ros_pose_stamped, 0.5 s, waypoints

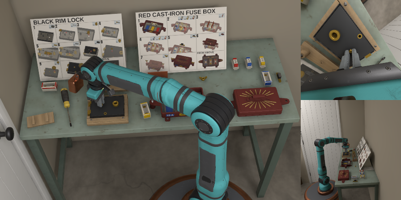R 232 549 64, 0 1 -100, -99 13 0, 9. Camera -770 -70 1521, 58 22 -78, 31 -95 -4
pose: {position: {x: 0.2320, y: 0.5490, z: 0.0642}, orientation: {x: -0.660, y: 0.751, z: 0.003, w: 0.001}}
gripper: {position: 0.0094}

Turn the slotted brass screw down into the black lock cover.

pose: {position: {x: 0.2331, y: 0.5451, z: 0.0642}, orientation: {x: -0.102, y: 0.995, z: -0.001, w: 0.000}}
gripper: {position: 0.0004}
